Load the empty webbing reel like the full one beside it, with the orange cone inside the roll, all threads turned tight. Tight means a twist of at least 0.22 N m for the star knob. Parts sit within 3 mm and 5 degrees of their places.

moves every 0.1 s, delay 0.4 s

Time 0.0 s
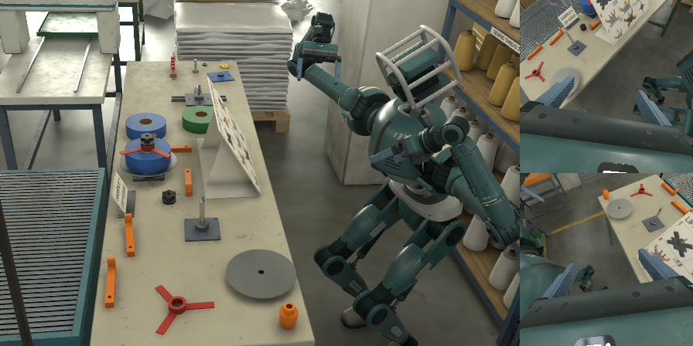C532 R553693692494567426400497506110e548714780 L593708595437567539572532562110e671729554

hold
R500498500 L500498500
R500493500e500493500 L500493500e500493500
R500486500e500486501 L500486500e501485500
R500480500e500480501 L500480500e501479500
R500475500e500476499 L500475500e498477500
R500474500e499476497 L500474500e495477499
R500477500e499478498 L500477500e497479499
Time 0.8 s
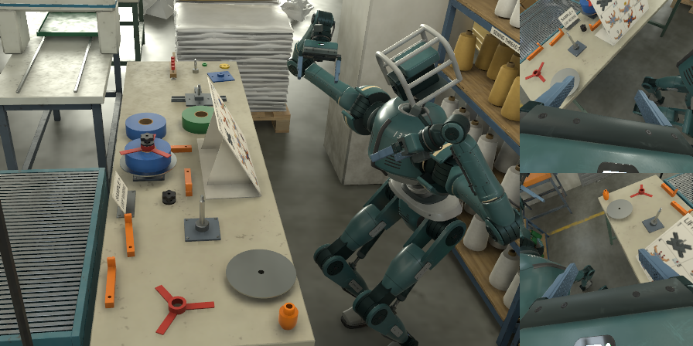C532 R553690692494567426400497506110e548713780 L593705595437567539572531562110e670728554

R500478500e500478499 L500478500e498479500
R500480500e500480500 L500479500e500480500
R500480500e500480500 L500480500e501480500
R500481500e500480501 L500481500e501480500
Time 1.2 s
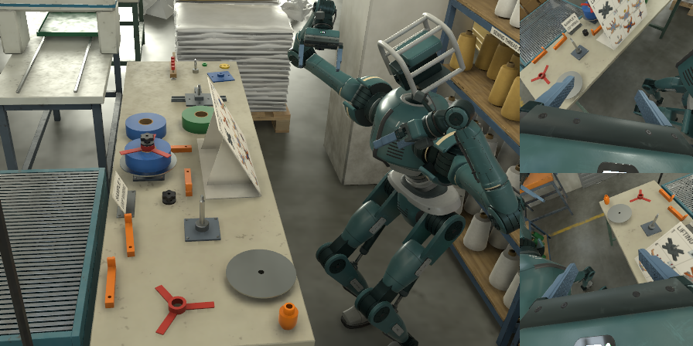C532 R553680693494567426400497506110e547703779 L593695595437567539572532562110e669719554

R500479500e500479501 L500480500e501479500
R500478500e500478500 L500478500e501477500
R500477500e500478500 L500477500e500477500
R500479500e500479500 L500479500e500479500
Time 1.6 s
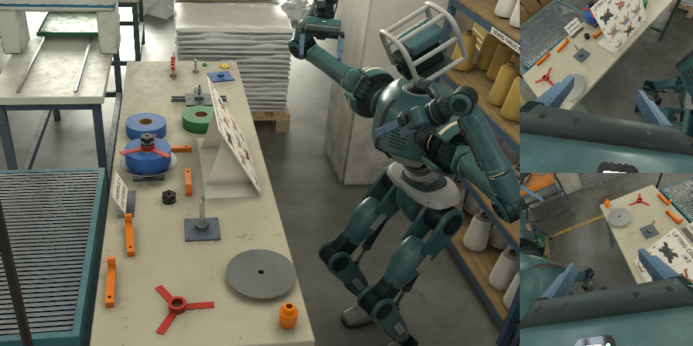C532 R553671692494567426400497506110e547694779 L593686595437567539572532562110e669710553

R500483500e501481502 L500483500e504480501
R500490500e502487504 L500489500e507485501
hold
hold
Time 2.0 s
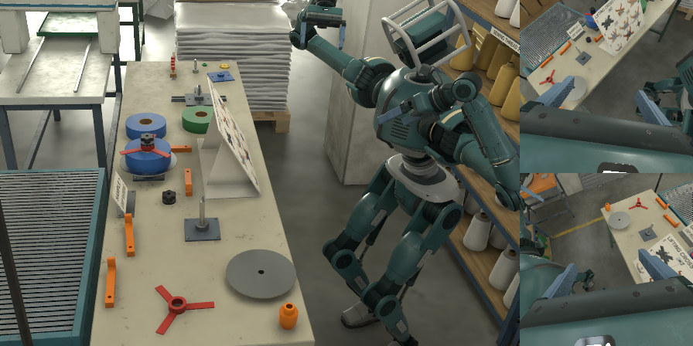C532 R553661693494567426400497506110e547685779 L593677595437567539572532562110e669701554

hold
hold
hold
L494497504503501502462
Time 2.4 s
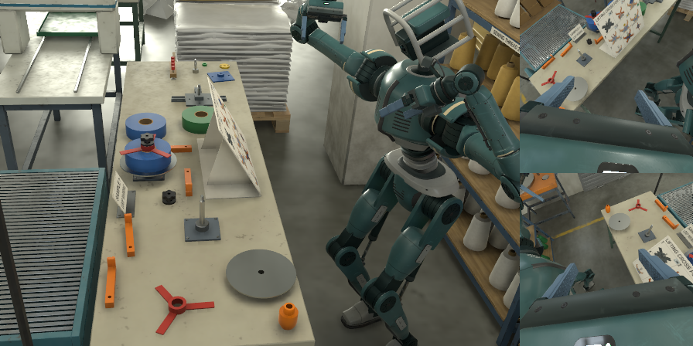C532 R553658693494567426400497506110e548679780 L593673595437567539572532562110e671694554

L486495509508502504500
L475493516514504506500
L466490521520504508500
L456491520526501508500
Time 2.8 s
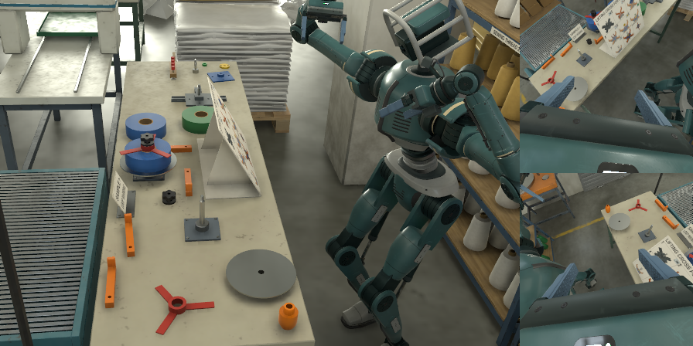C532 R553658693494567426400497506110e548679780 L593673595437567539572532562110e671695554

L449495515530498507500
L446499509533495506500
L444503503535493504500
L446507497537491503500
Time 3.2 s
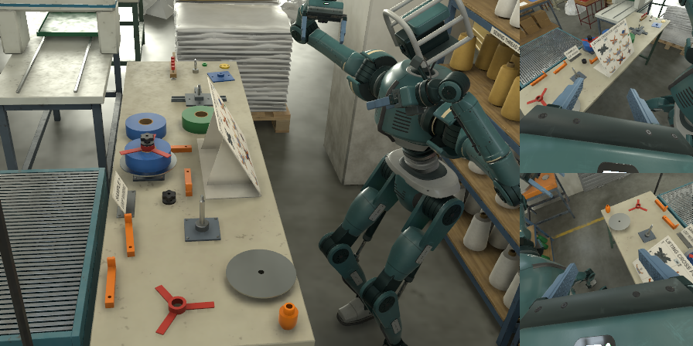C532 R553658693494567426400497506110e548679780 L581669603433549556572523566075e667696553

L448512492538490502500
L453520489540490501500
L458528486541491499500
L464533479539488498500
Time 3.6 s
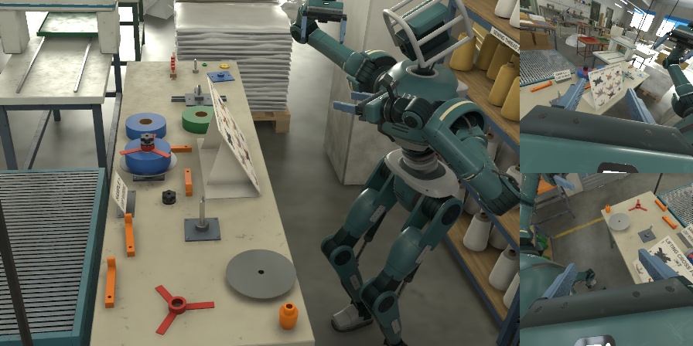C532 R553658693494567426400497506110e548679780 L558670607427515566566491575072e658704552

L469535472535485497500
L475539468532483496500
L480544466529482494500
L486547467526482494500
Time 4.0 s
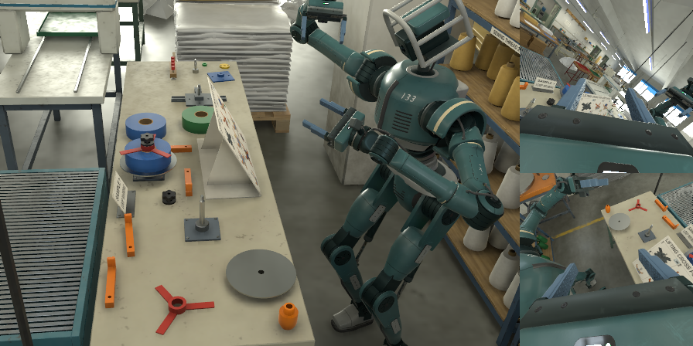C532 R553658693494567426400497506110e548679780 L538680603418480554555448565072e651717554

L490550469525482493500
L494554476522484491500
L497557482518487489500
L500560488515489487500
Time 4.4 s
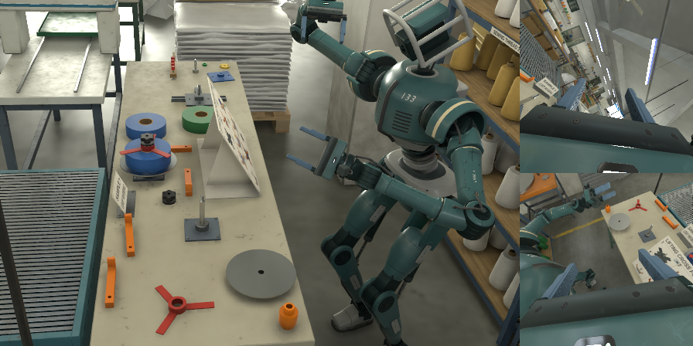C532 R553658693494567426400497506110e548679780 L529695592407471524538421548072e650728558

L502559492513490486500
L506559493513489487500
L511559491513487487500
L516557489512485488500
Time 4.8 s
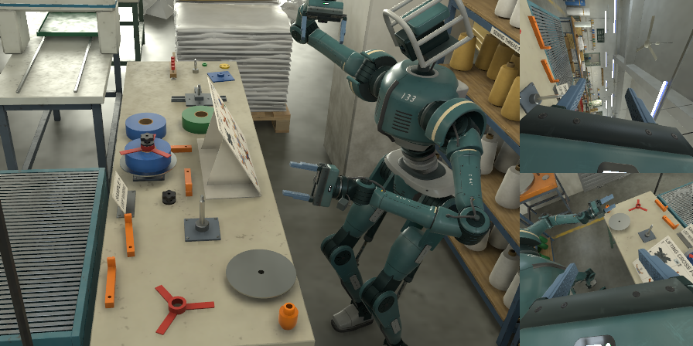C532 R553658693494567426400497506110e548679780 L526721581402484491514404524072e651735560

L520553489511484489500
L520547491510485491500
L518538493508486493500
L513527495505490495500
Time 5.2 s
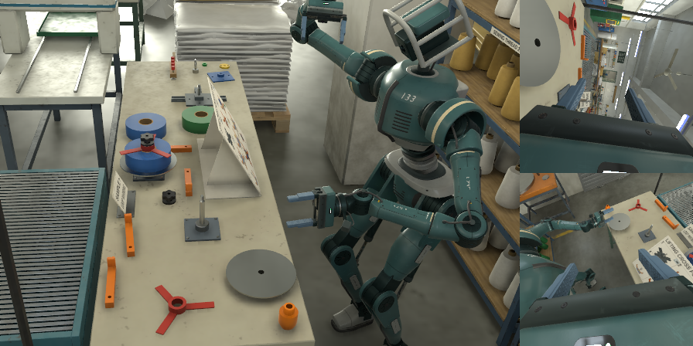C532 R553658693494567426400497506110e548679780 L528743578403504475494401508072e652740563

L508516497503494497500
L505508498502497499500
L502504499501498499500
hold
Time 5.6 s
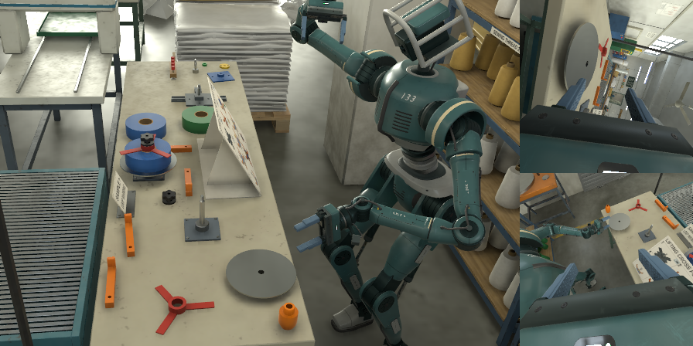C532 R553658693494567426400497506110e548679780 L537765573414523455479403490072e654746567

L500500500
hold
hold
L497505504
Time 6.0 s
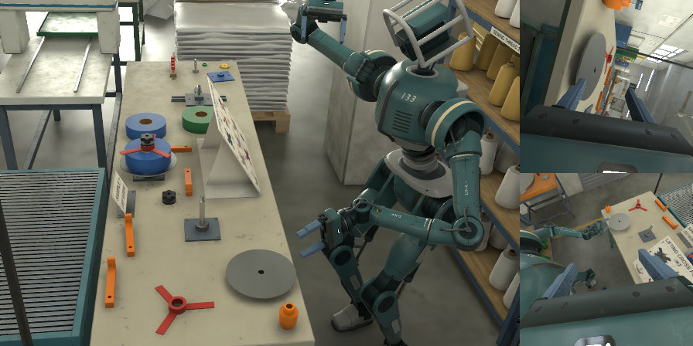C532 R553658693494567426400497506110e548679780 L539768572416526452478403487072e654748569

L494511506
L491519506
L489522503
L487518498
L486510493
L485504490
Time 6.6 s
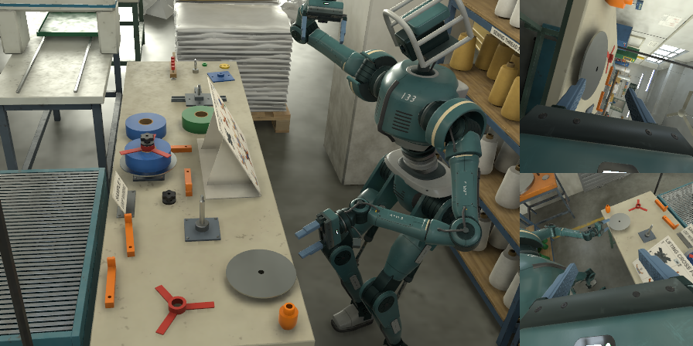C532 R553658693494567426400497506110e548679780 L538771574416526452477403487072e653750570

L485501490e488497500
L487500492e489497500
L490500494e491498500
L494500496
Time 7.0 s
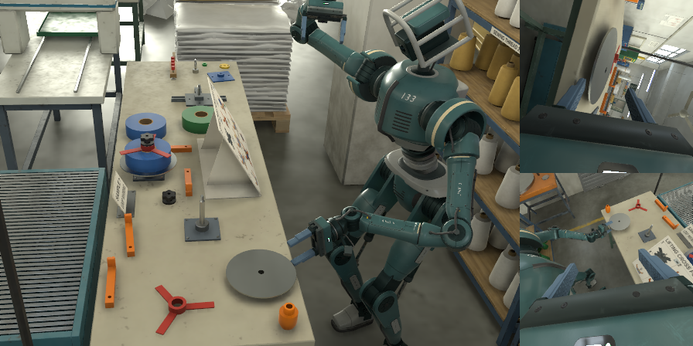C532 R553658693494567426400497506110e548679780 L533777574416526452477403487072e648753574

hold
hold
hold
L500500500500500501460
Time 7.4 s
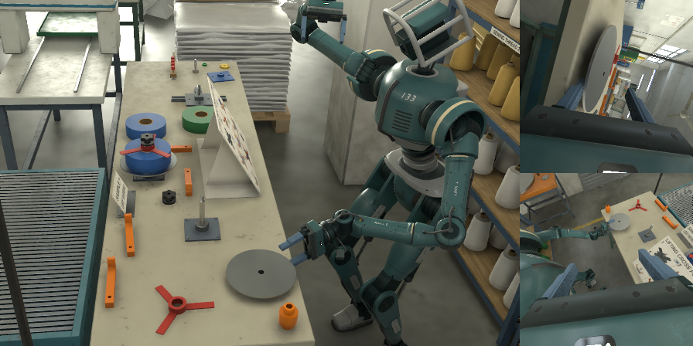C532 R553658693494567426400497506110e548679780 L527778570416526452478403487072e644753574

L500500500500500501460
L500500500500500500460
L500500500500500500460
L500500500500500500460
L500500500500500500460
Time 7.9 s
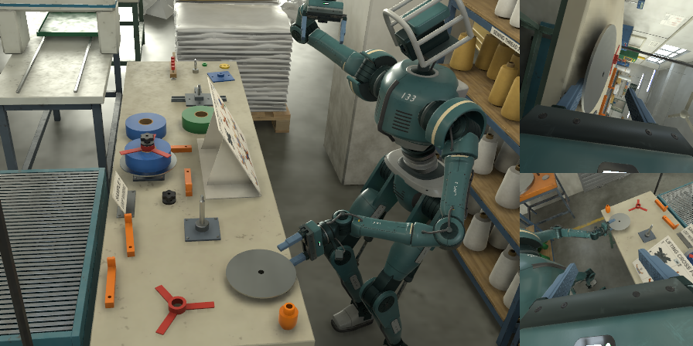C532 R553658693494567426400497506110e548679780 L526778570416526452478403487069e643753574

L500500500500500500467
hold
hold
L500499500
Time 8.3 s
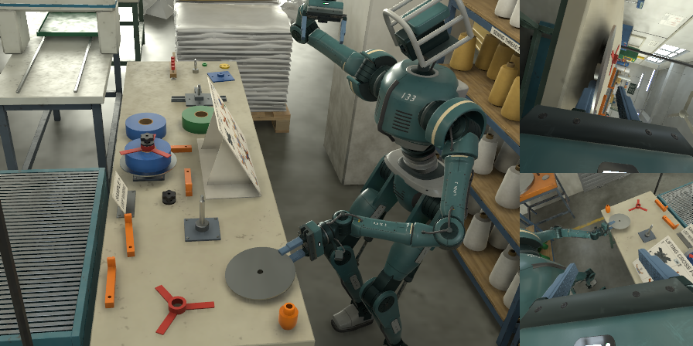C532 R553658693494567426400497506110e548679780 L526778570416525452478403487037e644753574

hold
hold
L500495500
L500488500
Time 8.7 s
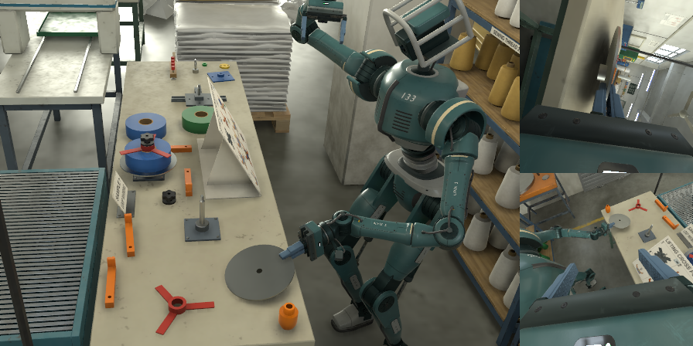C532 R553658693494567426400497506110e548679780 L526778570416525452478403487004e644753574

L496477504499501501500
L489466511499503503500
L482461518498505505500
L475462525497507507500
L471464530498508507500
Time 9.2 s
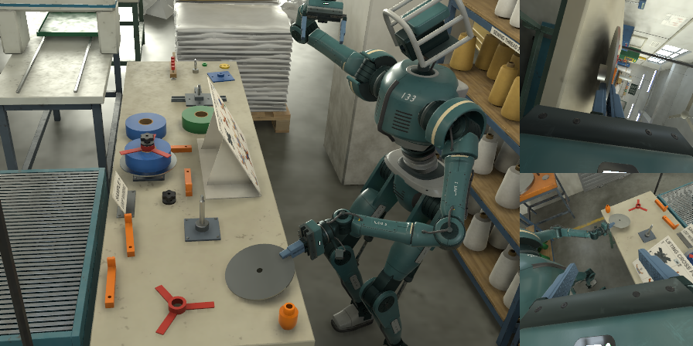C532 R553658692494567426400497506110e548679780 L526778570417527452477404487004e643752573

L470465532498508506500
L470466531498508506500e472493505
L470468532498508507500
L468470533497509507500
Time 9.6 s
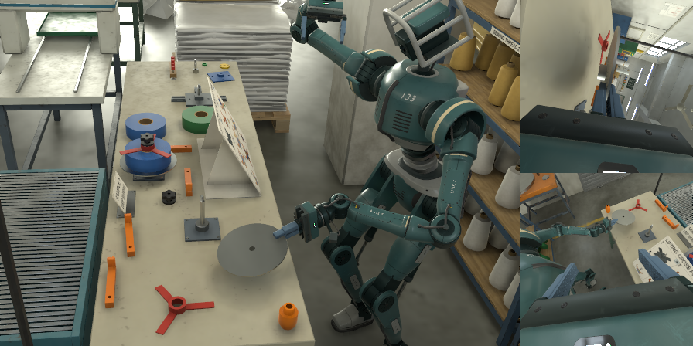C532 R553658692494567426400497506110e548679780 L519762577412522457481402490004e638750573

L466475535497509507500
L466483536497508507500
L466493537498508507500
L469503532498507506500
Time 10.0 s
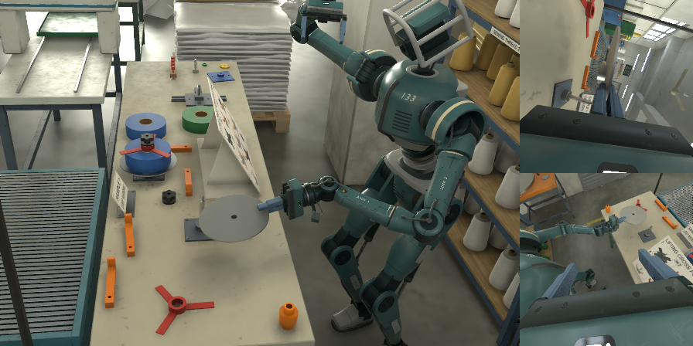C532 R553658692494567426400497506110e548679780 L507748591406514468487401493004e626747576

L476513525498506505500
L484516517498504504500
L492514510
L496508505
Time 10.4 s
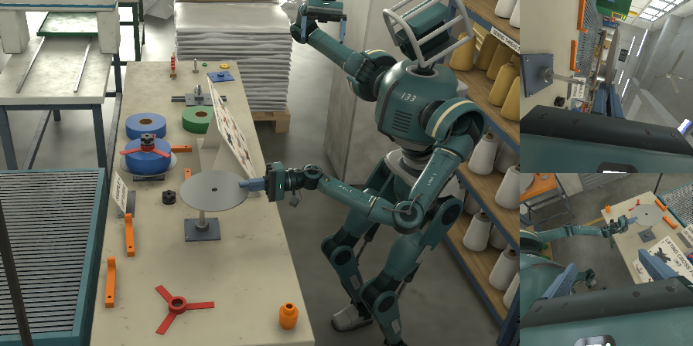C532 R553658692494567426400497506110e548679780 L494741604403506478495400498004e613747585

L499504502500501501500
L500501501
hold
L500499501500500502500
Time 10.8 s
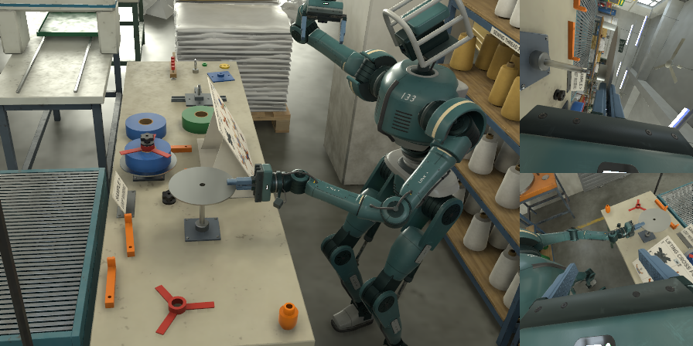C532 R553658692494567426400497506110e548679780 L484747615401500486500400500004e609750594

hold
hold
hold
hold
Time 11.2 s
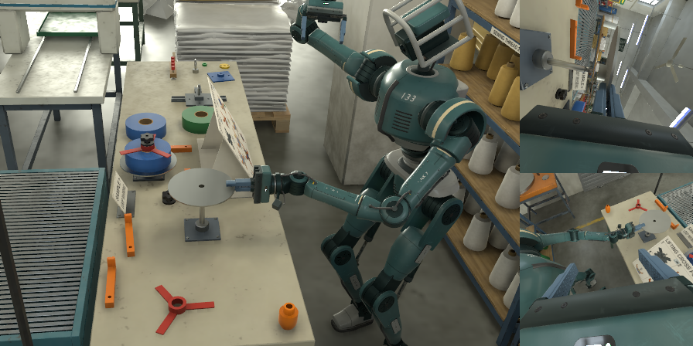C532 R553658692494567426400497506110e548679780 L484748616401500487500400500004e608750594

hold
L501497500
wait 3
L501503501499500501500
L502507501498500501500
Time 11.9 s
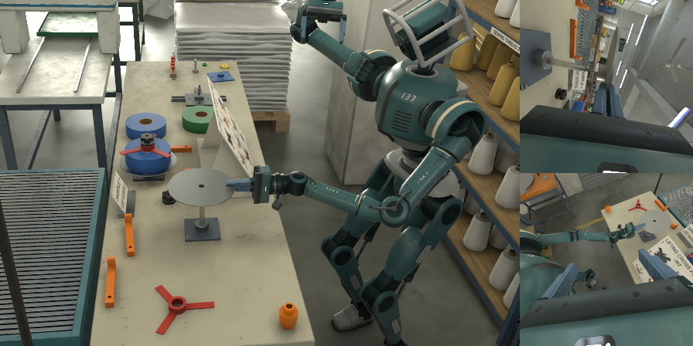C532 R553658693494567426400497506110e548679780 L484748616401500487500400500004e608750595

L501510501
L500511500
L500514500e501503504
L501516500500499501500e501504505
L501518500e502507508
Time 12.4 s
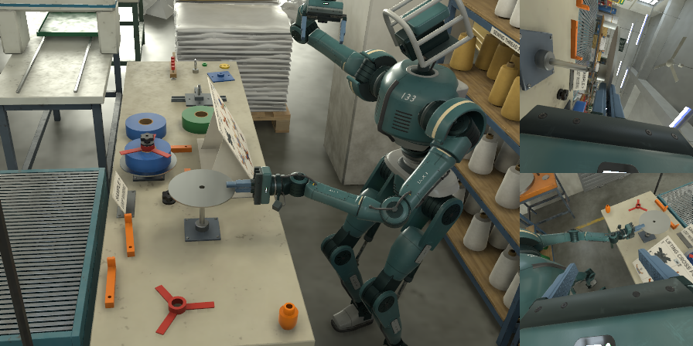C532 R553658693494567426400497506110e548679780 L484749616401500487500400501004e609751595

L501521501e503509511
L500520500e502507509
L500515500e501505508
L500507500e501503504
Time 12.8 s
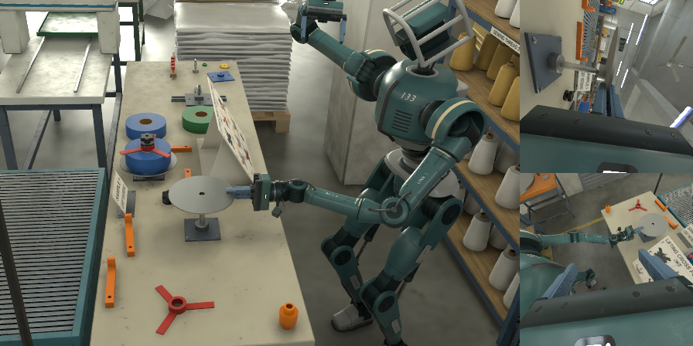C532 R553658692494567426400497506110e548679780 L484756616401500487500400501004e609753597

Le501502502
L501498500
hold
hold
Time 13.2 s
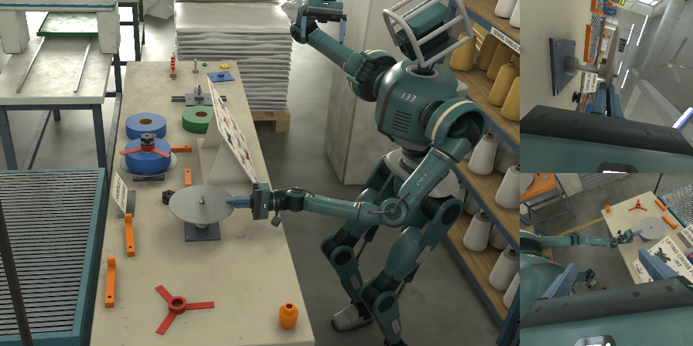C532 R553658692494567426400497506110e548679780 L484765616401500487500400501004e610756601

L500498500
hold
L500498500500500500540
L501498500500500500540
L501500500500500501540
L501501500500500501540
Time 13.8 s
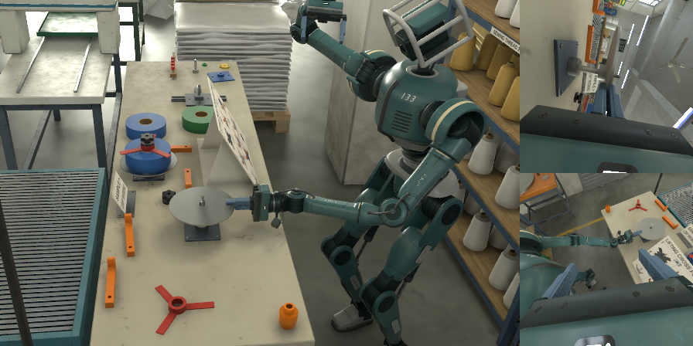C532 R553658693494567426400497506110e548679780 L484765616401500486500400501004e610756601

L500500500500500500540
L500500500500500500540
L500500500500500500540
L500500501500500500540
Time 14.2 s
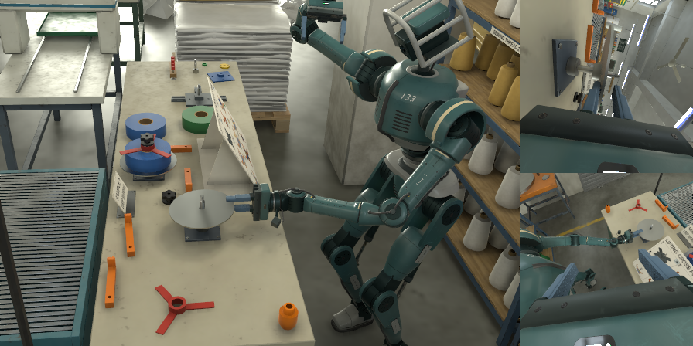C532 R553658693494567426400497506110e548679780 L484765616401500487500400501027e610756601

L500499501500500500540
L501499500500500500538
hold
hold
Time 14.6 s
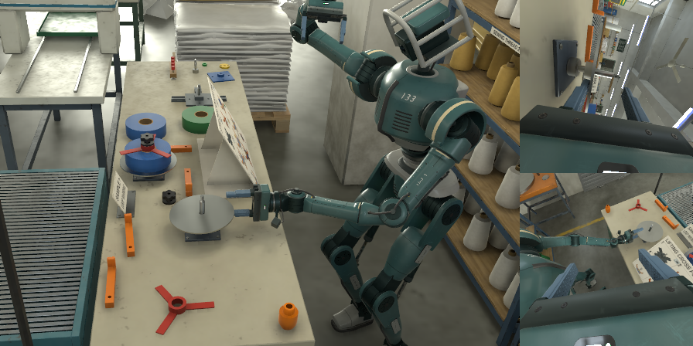C532 R553658693494567426400497506110e548679780 L484765616401500486500400501059e610756601

hold
hold
L501501500
L508501501
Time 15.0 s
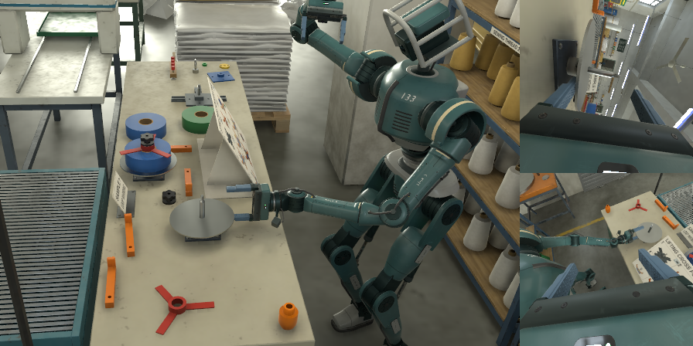C532 R553658693494567426400497506110e548679780 L485765616401500486500400501099e610756601

L517499503
L524494504
L526487502499500501460
L519478489498498501460
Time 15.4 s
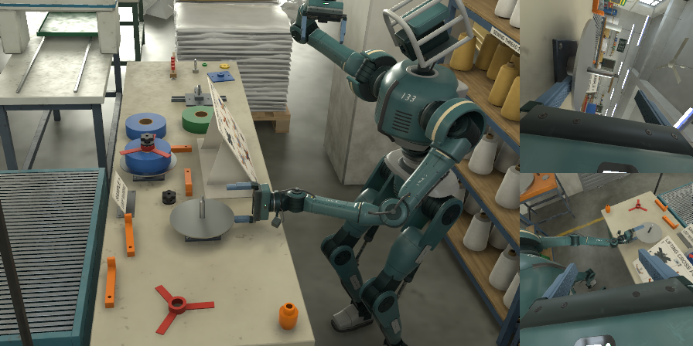C532 R553658693494567426400497506110e548679780 L485765616401500486500400501110e611756601

L510472474497496501460
L505474458495494501462
L504481448493493500500
L504484445491493500500
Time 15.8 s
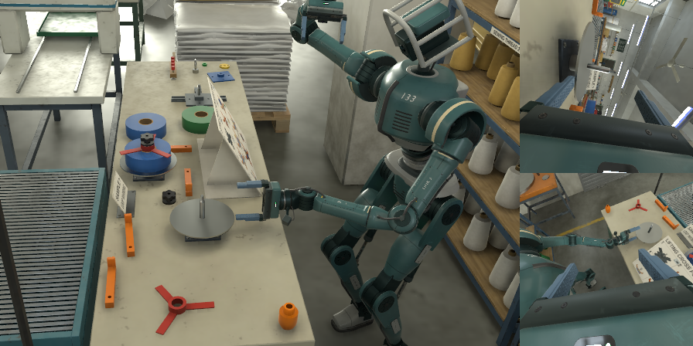C532 R553658693494567426400497506110e548679780 L494762617401500486500400501105e618759596

L505483446489495500500e509483477
L507481448485497499500e511479473
L508478450480500498500e513477472
L509475454474505496500e516472469
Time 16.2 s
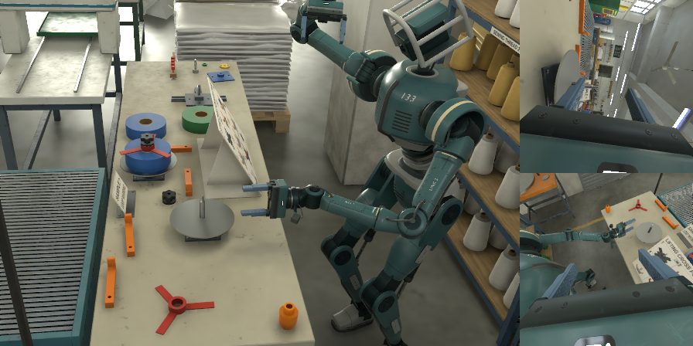C532 R553658693494567426400497506110e548679780 L497752601402498478500400509069e621754586

L510474460469510493500
L513480473466515491500
L515487487467520490500
L517492501474523491500
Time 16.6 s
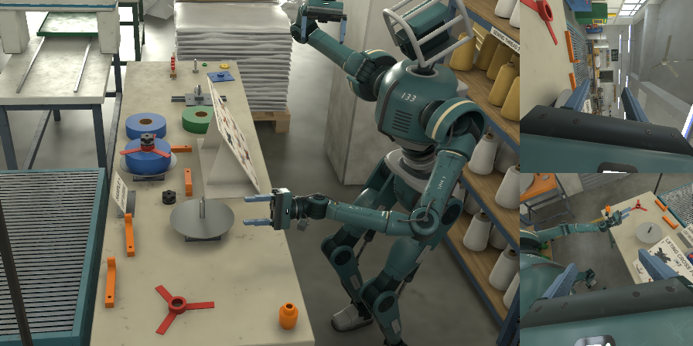C532 R553658693494567426400497506110e548679780 L499744578403493475499405531058e625746575

L519493511481524494500
L521489520487525500500
L521485523491524504500
L518494511492516499500
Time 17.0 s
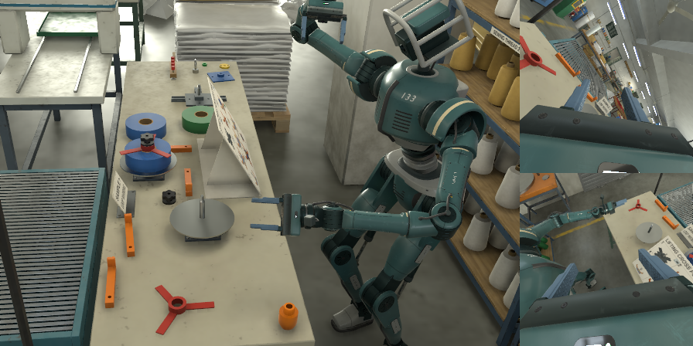C532 R553658693494567426400497506110e548679780 L504736565400497499502430571058e634734564

L512509494491505492500
L507524480490496486500
L504533472490490483500
L504535467490486482500
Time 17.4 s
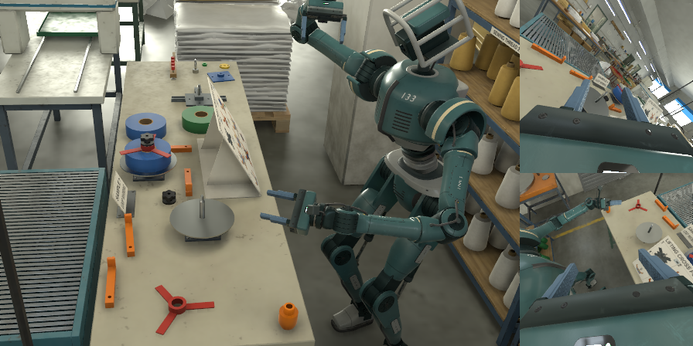C532 R553658693494567426400497506110e548679780 L512731572406502534528447580058e638740566

L506533464490484482500
L509529462489483483500
L512526460489483485500
L515524460489482485500
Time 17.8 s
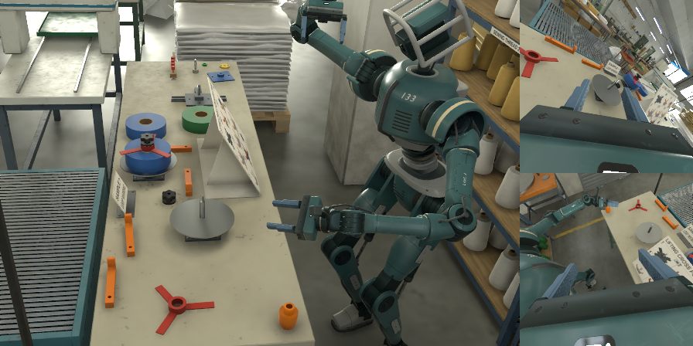C532 R553658693494567426400497506110e548679780 L516740565408523530518455588058e641732561

L519523461490482484500
L523520463492481484500
L527518465494480485500
L526514470495482487500e500496499
